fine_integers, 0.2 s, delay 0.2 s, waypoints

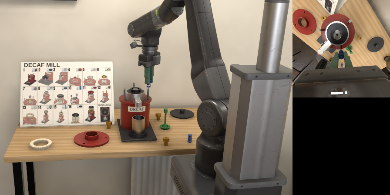R 549 139 229, 0 0 -100, 76 -65 0, 17. Base. Camera -926 435 652, 93 -18 -32, -18 -98 3
54912,13941,22946,28528,13101,-14,1676,0,0,0

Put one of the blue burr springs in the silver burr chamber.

54993,13930,22000,28667,12924,-93,1009,-17,27,-10
